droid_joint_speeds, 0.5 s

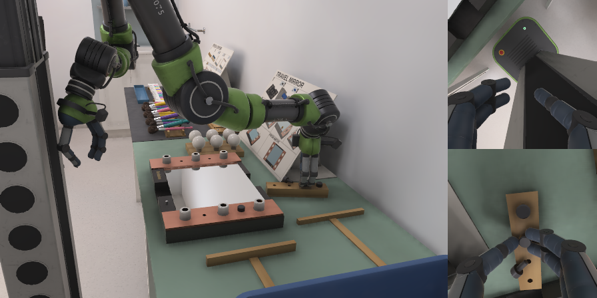R joints -14 19 66 36 -67 111, 580 -31 43, 0 -1 -100, -28 -96 1, 10, tips 0 -14 146, 12 13 146, -12 13 146. L joints -100 -32 134 23 -72 139, 8 2 151, 4 0 -100, -75 -66 -3, 33, tips 0 25 145, 12 -24 147, -12 -24 146. Torso joints 717. Base. Camera 90 -871 505, 27 89 -37, 96 -28 3

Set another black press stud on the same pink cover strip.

[0.01, -0.08, 0.35, -0.05, -0.23, 0.15, 1.00, 0.000, 0.000, 0.000, 0.000, 0.000, 0.000, 0.000, 0.000, 0.000, 0.00, 0.00, 0.00, 0.00, 0.00, 0.00, 0.74, 0.000, 0.000, 0.000, 0.000, 0.000, 0.000, 0.000, 0.000, 0.000, 0.000, 0.000, 0.000, 0.000]
